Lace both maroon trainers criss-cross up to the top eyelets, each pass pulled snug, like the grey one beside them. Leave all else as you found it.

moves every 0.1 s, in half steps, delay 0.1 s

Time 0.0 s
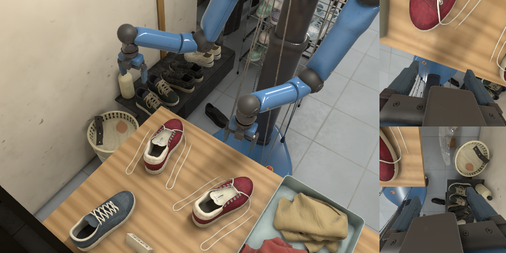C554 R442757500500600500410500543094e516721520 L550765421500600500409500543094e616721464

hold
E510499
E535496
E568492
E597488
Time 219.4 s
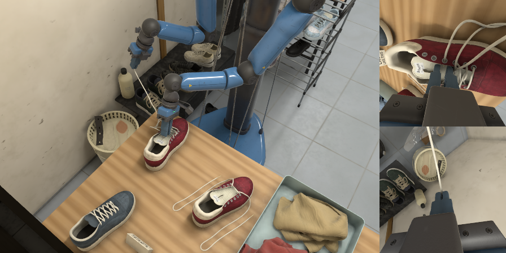C554 R437764525458591496423463448002e522746566 L477785444485589456551545573012e562737490

hold
hold
L500500500500500500488
hold
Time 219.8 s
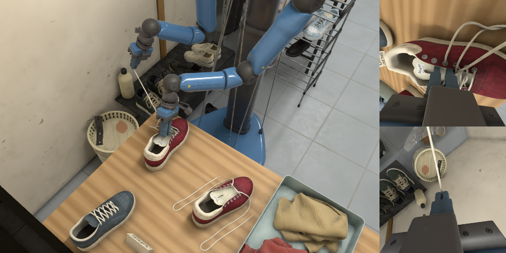C554 R437765525458591496423463448002e522746566 L476785444486589456551545573012e562737490

hold
hold
hold
hold
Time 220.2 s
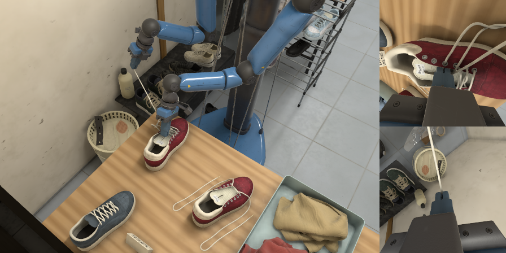C554 R437765525458591496423463448002e522746566 L476785444486589456551545573002e561737490

hold
hold
hold
hold
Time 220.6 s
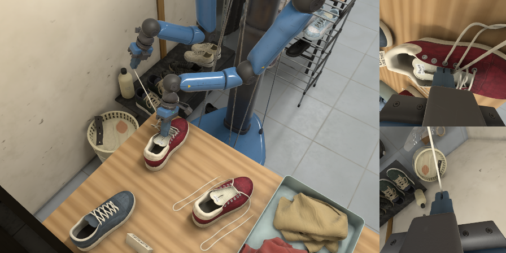C554 R437765525458591496423463448002e522746566 L476785444486589456551545573002e561737490

hold
hold
L502500499
L503500498
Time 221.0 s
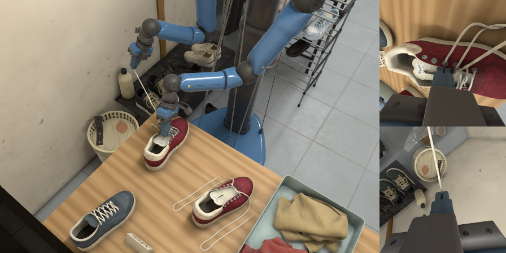C554 R437765525458591496423463448002e522746566 L476785444486589456551545573002e562737490

L503500498
L503500498499498498500
L505498496494494492500
L506496498490490483500
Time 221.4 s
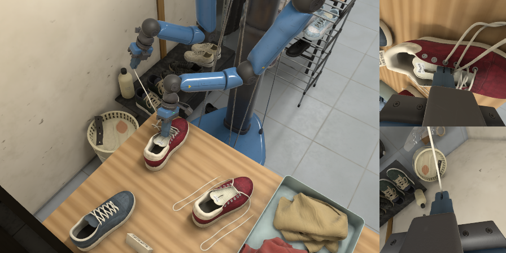C554 R437765525458591496423463448002e522746566 L477785443487588455551545574002e561736490

L506494501486488478500
L504492502484486479500
L507492500484486479500
L509492498486490478500
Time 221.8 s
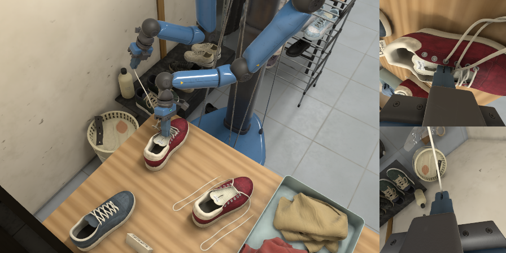C554 R436765525458591496423463448002e522746566 L478784443503584447551545574002e554733491

L510486493490502483500
L510480487493512490500
L520476483498510497500
L529476478499504498500
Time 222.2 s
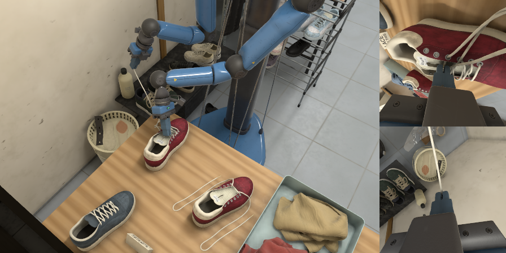C554 R436765525459591496423463448002e522746566 L479782441513579440556544570002e551730491

L538484474
L541492472
L535498474
L527502480500500500511
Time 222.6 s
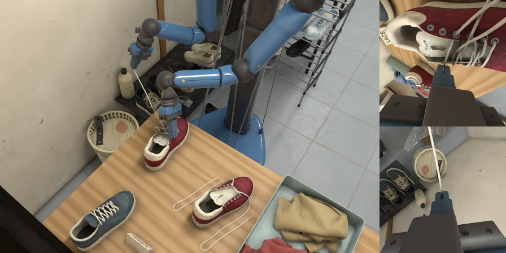C554 R437765525458591496423463448002e522746566 L487778436512578439558544568002e558735490

L514502489
hold
hold
hold
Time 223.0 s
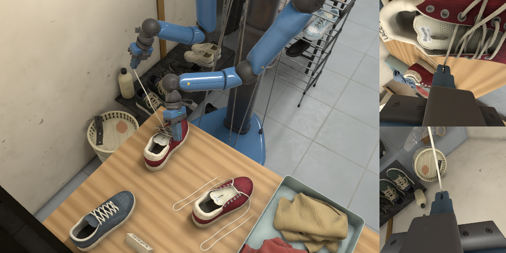C554 R437764525458591496423463448002e522746566 L491778433512578439558544568007e561736490

hold
L498500501503498498500
L488500511517492490500
L476498521529488486500
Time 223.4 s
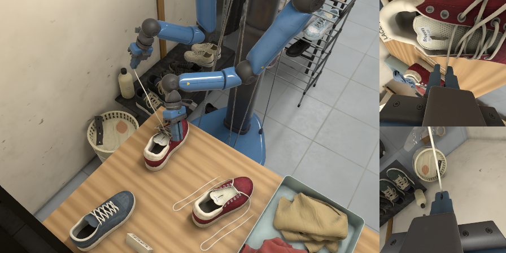C554 R437765525458591496423463448002e522746566 L490778433513579440558543569013e560736490

L468504521525496494500
L470512517514508505500
L476512515508514517500
L482508513507516522500
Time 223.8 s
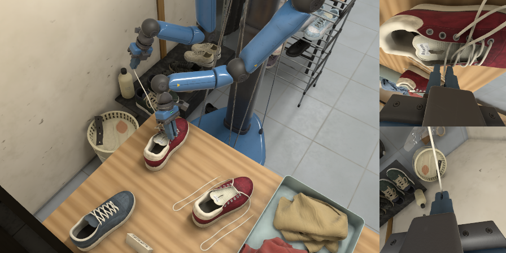C554 R436765525459591496423463448002e522746566 L484780437518587454558529576013e551730487

L488506511508516524500
L490504507508514524500
L495502504504508515500
hold
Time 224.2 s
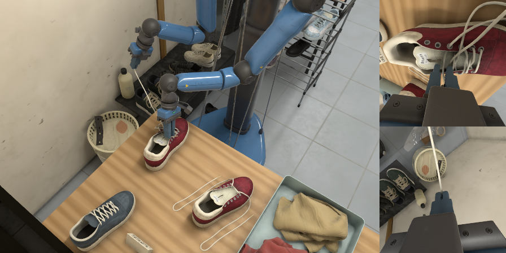C554 R437764525458591496423463448002e522746566 L481781440496591458561536571013e560736488

hold
hold
L500498500
hold
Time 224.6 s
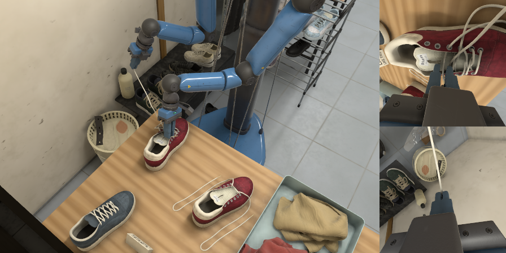C554 R436765525458591496423463448002e522746566 L481781440495591458561536570013e560736488

hold
hold
hold
hold
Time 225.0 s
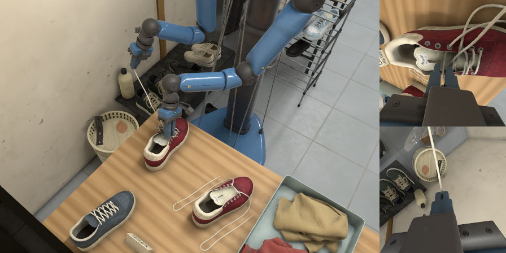C554 R437765525458591496423463448002e522746566 L481781440495591458561536571013e560736488

L503500500499490498500
L506500498496478495500
L507500500495472494500
L507500500494472495500
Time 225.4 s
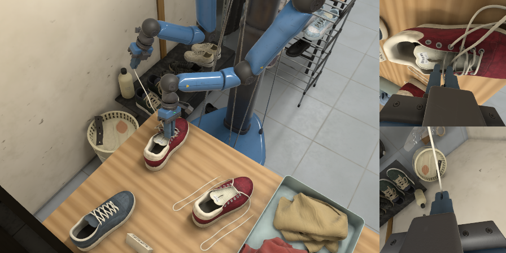C554 R437764525458591496423463448002e522746566 L482781440502590456554536576013e557734488

L503502498494474495500
L500502497496476495500
L500500497498484497500
hold
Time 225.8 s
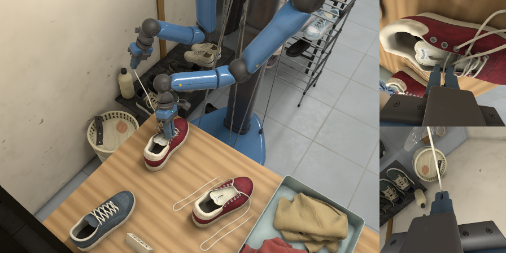C554 R437765525458591496423463448002e522746566 L482782439512588454541537583013e552731487

hold
L501500502500500500487
hold
L500500500
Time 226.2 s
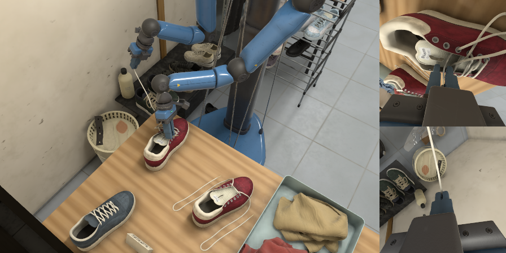C554 R437765525458591496423463448002e522746566 L483782439514588454539537584013e551730487

hold
hold
hold
hold
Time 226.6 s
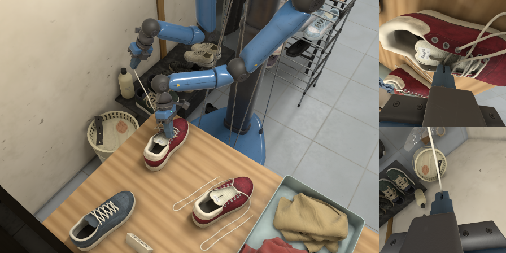C554 R437765525458591496423463448002e522746566 L483782439514588454539537584002e551730487

L504494502
L505486504
L514482502
L522482499
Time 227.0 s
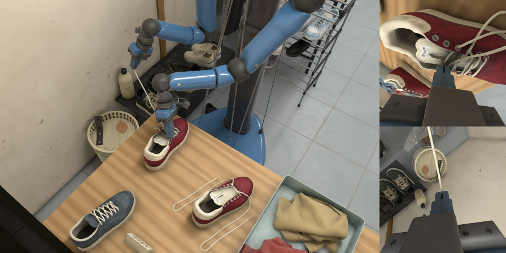C554 R437765525458591496423463448002e522746566 L483780440514588454539537584002e552731487

L516490498
L507496500
hold
hold
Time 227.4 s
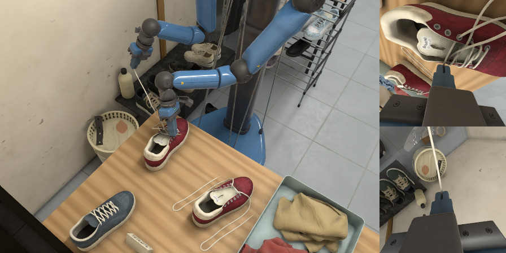C554 R437764525458591496423463448002e522746566 L486778439514588454539537584002e555732488

hold
hold
hold
hold
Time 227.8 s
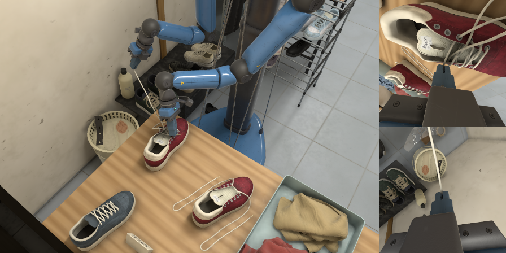C554 R436765525458591496423463448002e522746566 L486778439514588454539537584002e554732488

L531480494494506495500
L565458486489510488500
L590450477489508486500
L604452469493506488500
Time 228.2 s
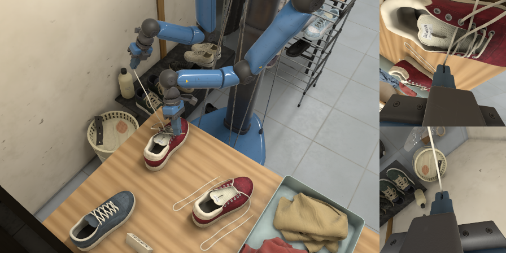C554 R436765525459591496423463448002e521746566 L493774438516585450544539581002e560736489

L611460461498504494500
R498498497501498502500 L612468456504502499500
R484496485501492502500 L609476453508500504500
R466494468501486502500 L608478451508500507500
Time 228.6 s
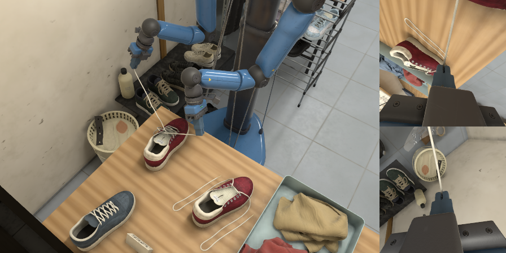C554 R436764525458591496424463447002e521746566 L516765430517584449549538579002e575742490

R443490445500476503500 L608480451504500509500
R425486427501468504500 L607480452502500509500
R414484419500464507500 L605480453500502507500
R415484421500464507500 L597482457498502507500
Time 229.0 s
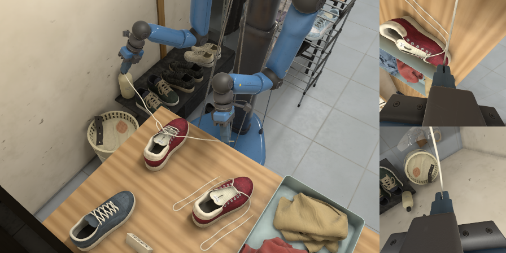C554 R425762514458590490435462435002e509747558 L540760419511587452546538580002e589746491

R426482435499470506500 L579486465496502505500
R442482453499478506500 L559492475498500504500
R457484470499486506500 L544496482
R467486480501490504500 L535498486501500502500
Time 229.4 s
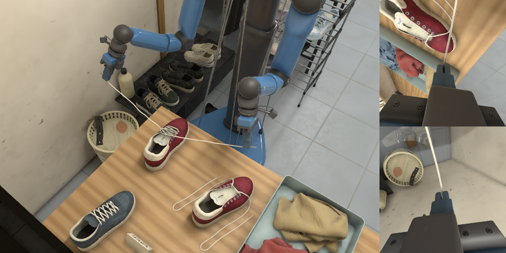C554 R408759499457588480453460422002e494744548 L558757412506587451546541579002e597747494

R483490490 L521498492
R495496496
hold
hold
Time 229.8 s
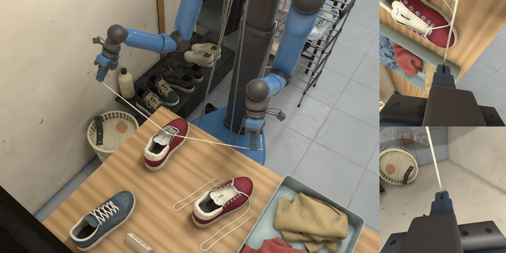C554 R404757496457588479457459420002e490743546 L563757410505588452545541579002e598747495

hold
R501500502500498500500
hold
hold
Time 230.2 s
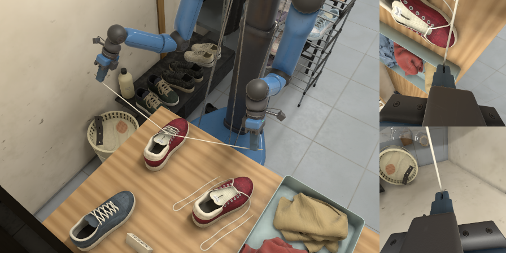C554 R404757496457588478457459419002e490743546 L563757410505588452545541579002e598747495

hold
hold
hold
hold
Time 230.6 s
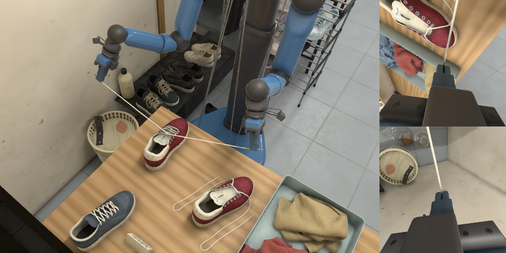C554 R404757496457588478458459419002e490743546 L563757410505588452545541579002e598747495

hold
hold
hold
hold
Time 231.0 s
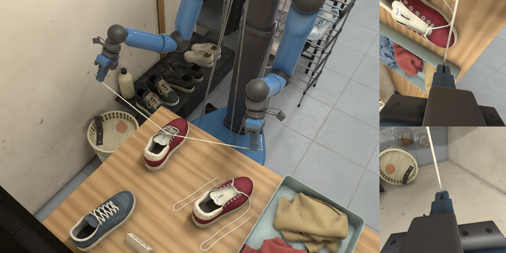C554 R404757496457588478458459419002e490743546 L562757410505588452545541579002e598747495

hold
hold
hold
hold
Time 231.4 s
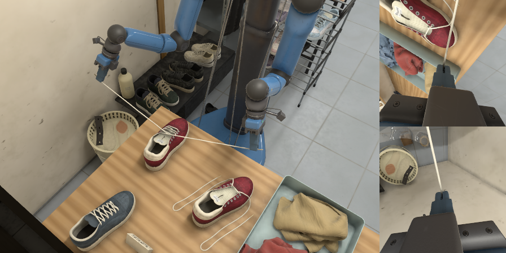C554 R404757496457588478458459419002e490743546 L562757410505588452545541579002e598747495

hold
hold
hold
hold
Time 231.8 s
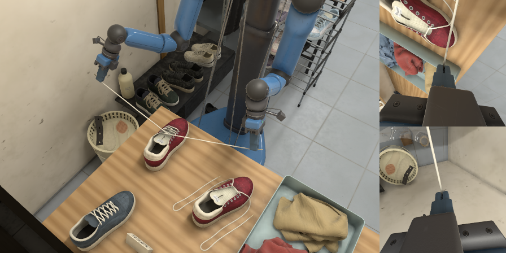C554 R404757496457588478458459419002e490743546 L563757410505588452545541579002e598747495

R518504514499508498500 L501506522501494502500
R537510530499516496500 L503512548504486505500
R563518547498524494500 L506520581504478509500
R584524562497530492500 L508524604506470511500
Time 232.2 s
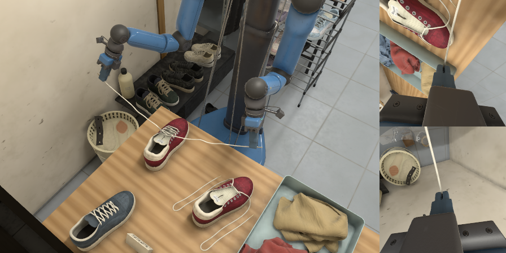C554 R408758499457588481452459422002e493744548 L563758414506588453541540582002e600747498

R593528570497534492500 L511528617506466511500
R594528565496538491500 L505530616506464511500
R585526543489546488500 L490530603507456520500
R572520516482554486500 L471530582510450533500
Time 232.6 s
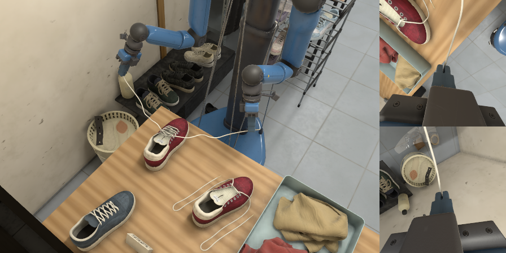C554 R428764513458590489432460439002e512747560 L564764439510590458516540590002e613746510

R559512485472562483500 L453528561517442542500
R548506464466568481500 L440524543523436550500
R542504453465572476500 L434522532527434550500
R540502450465574476500 L434520529531434547500
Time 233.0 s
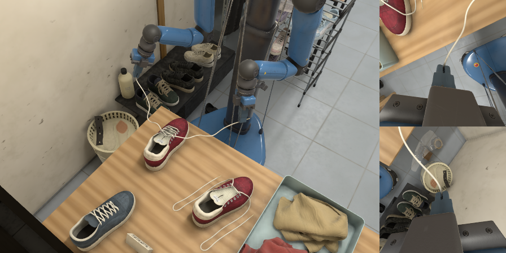C554 R443767511465593488407464492002e517747565 L554771454495596472459523588002e617745511

R540502450468574477500 L436518528535434544500
R540502450471574474500 L438518527538434541500
R540500450474574475500 L439518526542434539500
R540500450475576474500 L441516525544434535500
